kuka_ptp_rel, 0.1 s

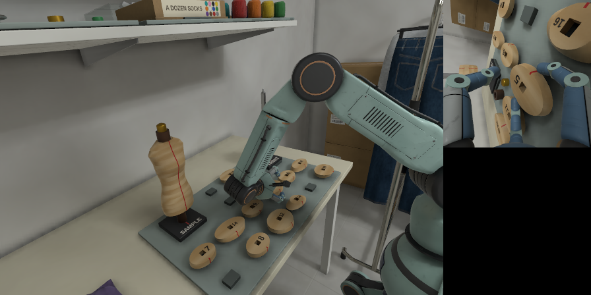R joints -35 36 109 -63 78 -11, 404 66 62, 21 -85 -48, 7 50 -86, 71, tips 0 -39 146, 41 20 146, -41 20 146. Torso joints 156. Base. Camera -63 650 569, 72 -55 -41, -64 -76 -10

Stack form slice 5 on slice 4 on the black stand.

PTP_REL {A1 0.04, A2 -1.91, A3 -0.12, A4 0.31, A5 0.93, A6 -1.86}
GRIP(55.9)
